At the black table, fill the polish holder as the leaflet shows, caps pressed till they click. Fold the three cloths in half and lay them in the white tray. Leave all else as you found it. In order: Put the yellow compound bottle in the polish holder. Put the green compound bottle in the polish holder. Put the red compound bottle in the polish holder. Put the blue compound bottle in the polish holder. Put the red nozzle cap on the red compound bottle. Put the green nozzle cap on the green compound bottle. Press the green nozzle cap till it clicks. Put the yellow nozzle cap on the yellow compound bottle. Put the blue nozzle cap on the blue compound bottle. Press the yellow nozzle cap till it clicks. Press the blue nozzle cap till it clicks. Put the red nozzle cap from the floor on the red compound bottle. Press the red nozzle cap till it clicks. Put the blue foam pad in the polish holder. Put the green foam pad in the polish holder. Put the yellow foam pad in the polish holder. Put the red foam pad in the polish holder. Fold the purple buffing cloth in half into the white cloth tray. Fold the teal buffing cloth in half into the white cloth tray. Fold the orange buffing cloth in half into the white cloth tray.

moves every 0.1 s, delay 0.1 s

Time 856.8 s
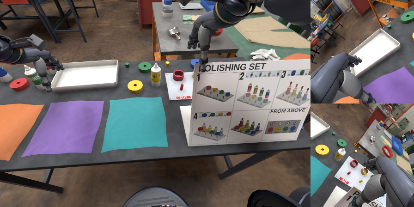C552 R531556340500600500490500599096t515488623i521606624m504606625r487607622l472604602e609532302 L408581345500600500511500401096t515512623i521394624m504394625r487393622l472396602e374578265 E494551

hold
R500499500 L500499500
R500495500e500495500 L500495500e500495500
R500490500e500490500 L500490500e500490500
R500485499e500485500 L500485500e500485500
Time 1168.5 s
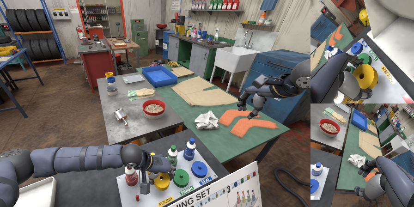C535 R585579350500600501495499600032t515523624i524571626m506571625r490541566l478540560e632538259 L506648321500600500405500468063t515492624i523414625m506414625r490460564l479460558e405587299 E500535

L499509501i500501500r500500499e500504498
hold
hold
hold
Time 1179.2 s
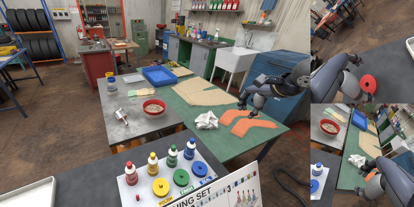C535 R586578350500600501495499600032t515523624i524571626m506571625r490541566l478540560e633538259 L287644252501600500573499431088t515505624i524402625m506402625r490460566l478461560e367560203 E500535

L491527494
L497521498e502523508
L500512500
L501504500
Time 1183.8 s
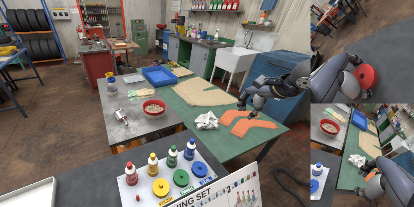C535 R586579350500600501495499600032t515523624i524571626m506571625r490541566l478540560e633538259 L282667248500600500574500433064t515493624i523414626m507414625r490459557l478459551e370588216 E500535

L501494500t501491500r499498499
L501486500e501493485
L501477500t501491500i500506500m500504500
L502471501
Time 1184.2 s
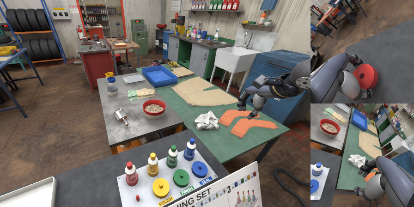C535 R586579350500600501495499600032t515523624i524571626m506571625r490541566l478540560e633538259 L282663248500600500574500433062t515492624i523414626m507414625r490457556l478458551e370587212 E500535

L508467506500503500500
L515467510500506500500
L520470513500509500500
L523474516500510500500
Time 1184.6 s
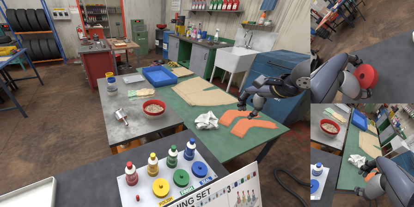C535 R586579350500600501495499600032t515523624i524571626m506571625r490541566l478540560e633538259 L287649251500600500570500429061t515491625i524415626m507415626r490457556l478458551e370577202 E500535

L526479518500511500500t501493500i500504500r500500501
L529484519500511499500t501495500i500503500m499502500r500501501l501500501
L531490520500511499500i500502500m499501500r500501502
L532495521500511499500t500496500r500501502l501501502
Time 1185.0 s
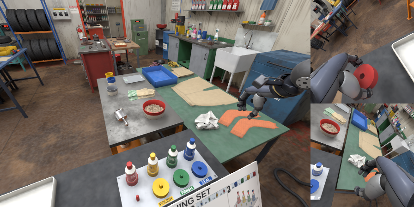C535 R586579350500600501495499600032t515523624i524571626m506571625r490541566l478540560e633538259 L298641259500600500558500418061t516491625i524415626m506416626r490457557l478458551e372571195 E500535

L533498522500512500500t500497500r500501502l500501502
L533500521501511500500r500501502l500501502
L533500521501511499500
L533500521500511499500r500500501l501500501
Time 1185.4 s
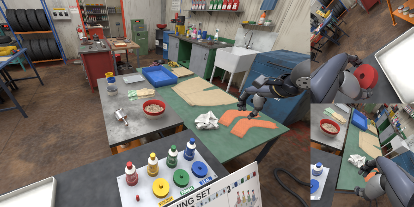C535 R586579350500600501495499600032t515523624i524571626m506571625r490541566l478540560e633538259 L312640268499600500544500410061t516491625i524415626m506415626r490459559l478460554e373569191 E500535

L533500522500511500500
L533500522500511500500
L533500521500511500500
L533500521500511499500
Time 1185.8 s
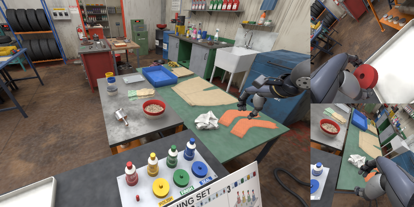C535 R586579350500600501495499600032t515523624i524571626m506571625r490541566l478540560e633538259 L327640278499600500528500404061t516491625i524415626m506415626r490459560l479460554e373567191 E500535

L533500521500511499500
L533500521500511500500t499495500i499504500
L533500522500511500500
L533499521500511500500
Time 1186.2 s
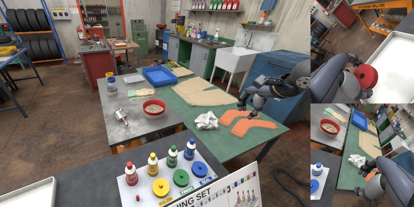C535 R586579350500600501495499600032t515523624i524571626m506571625r490541566l478540560e633538259 L341640287499600500512500401061t515491625i523415626m506415626r490459560l479460554e372566194 E500535

L533499520500511499500i500503500e495500510
L534500518500511499500t501495500e495501511
L536500515501512500500e496500509
L537500511501512500500e497499507
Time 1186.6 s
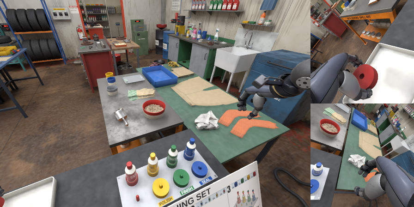C535 R586579350500600501495499600032t515523624i524571626m506571625r490541566l478540560e633538259 L356640296500600500495500400061t515491625i523415626m506415626r490459560l479460554e369565198 E500535

L538500506500512500500e498500505
L539499502500513500500t500496500m501502500e499499502
L539500500500513499500e499499501
L539500499500513499500e498497504
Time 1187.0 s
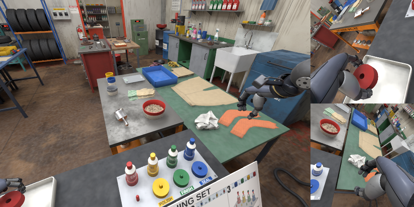C535 R586579350500600501495499600032t515523624i524571626m506571625r490541566l478540560e633538259 L372640298499600500476500403061t515491625i524415626m506415626r490459560l479460554e368565200 E500535

L539500499500513500500e498499504
L539500499500513500500m500501499r500500501l500500501
L539500499500513500500
L539500499500512499500
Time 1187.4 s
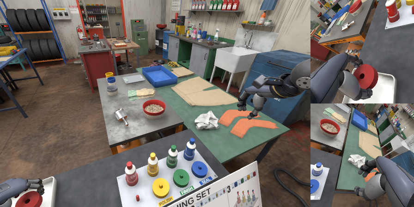C535 R586579350500600501495499600032t515523624i524571626m506571625r490541566l478540560e633538259 L389640298499600500457500409061t515491625i524415626m507415625r490459561l479460555e367564203 E500535

L540500499500512499500t501496500
L540500499500513500500t501495500m500502500
L539500499500513500500r500500499l501500499
L539500500500513500500
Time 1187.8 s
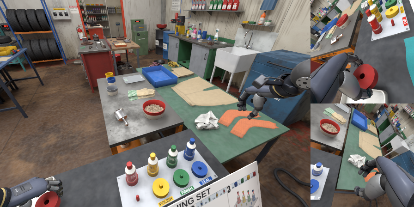C535 R586579350500600501495499600032t515523624i524571626m506571625r490541566l478540560e633538259 L407640297499600500441500419061t515491625i524415626m507416625r490458561l478460555e365562209 E500535

L539500499500513500500
L539499499500513499500
L539499499500512499500
L539500499500512500500m500501500
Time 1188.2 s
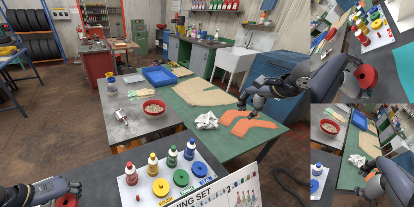C535 R586579350500600501495499600032t515523624i524571626m506571625r490541566l478540560e633538259 L424640297500600500427500432061t515491625i524415626m507416625r490459560l479460554e362560221 E500535

L539500500500513500500
L540500500500513500500
L540500502500511500500t500496500
L539500504500510499500e508504546
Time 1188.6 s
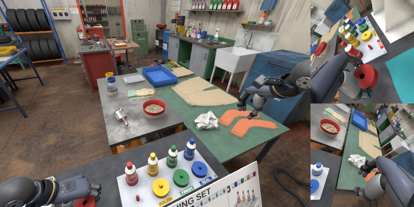C535 R586579350500600501495499600032t515523624i524571626m506571625r490541566l478540560e633538259 L441640297499600500415499447061t515491625i524415626m507415625r490459560l479460554e362559239 E500535

L538500507500509499500
L538501509500507500500
L537501513500505500500
L536501514500505500500
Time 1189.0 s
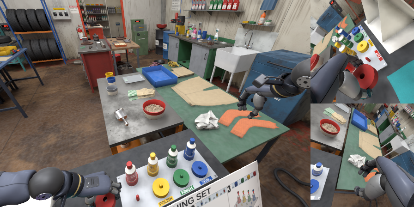C535 R586578350500600501495499600032t515523624i524571626m506571625r490541566l478540560e633538259 L457640300500600500409500458061t515491625i524415626m507415625r490459560l479460554e366561260 E500535

L536501514500505500500
L537502513500505500500
L536504514500504499500
L533508514501504499500
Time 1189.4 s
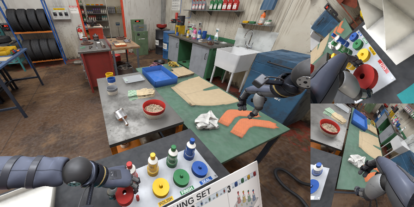C535 R586578350500600501495499600032t515523624i524571626m506571625r490541566l478540560e633538259 L473641306499600499406499465061t515491625i524415626m507415625r490459560l479460554e376564280 E500535

L522517510501503500500
L511524507e515513513
L503523504
L499517502
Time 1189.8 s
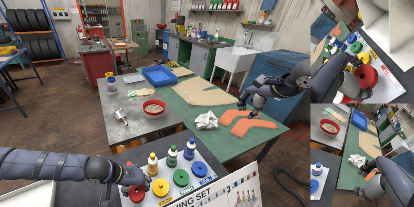C535 R585579350500600501495499600032t515523624i524571626m506571625r490541566l478540560e633538259 L482649311499600500405499468061t515491625i524415626m507415625r490459560l479460554e386569290 E500535

L499509500
hold
L500500500
hold
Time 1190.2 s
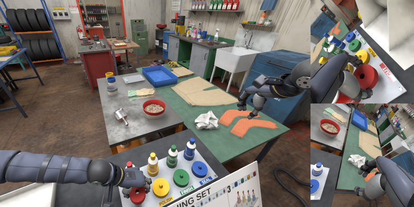C535 R586579350500600501495499600032t515523624i524571626m506571625r490541566l478540560e633538259 L482652311500600500405500468061t515491625i524415626m507415625r490459560l479460554e387572290 E500535

hold
hold
L500501499500501500500
L500503498
L500504498499501499500
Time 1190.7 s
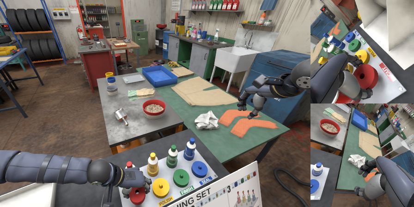C535 R586579350500600501495499600032t515523624i524571626m506571625r490541566l478540560e633538259 L482653311500600500405500469061t515491625i524415626m507415625r490459560l479460554e387572290 E500535

L500504499
L500502500500500500500
hold
L500500500
